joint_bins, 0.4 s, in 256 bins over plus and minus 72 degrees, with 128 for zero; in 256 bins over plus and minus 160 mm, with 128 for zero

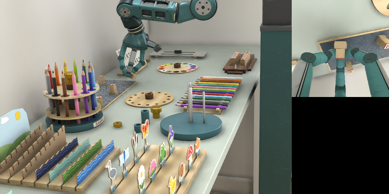R joints -7 2 96 -21 -110 -46, 413 21 51, 28 15 -95, 60 74 30, 11, tips 0 -17 152, 15 8 153, -6 3 152. Torso joints 812. Base. Camera -179 1640 515, 30 -90 -31, -95 -29 -6

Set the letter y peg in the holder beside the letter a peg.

139 118 138 156 125 180 0 128 128 128 128 128 128 128 128 128 128 128 128 128
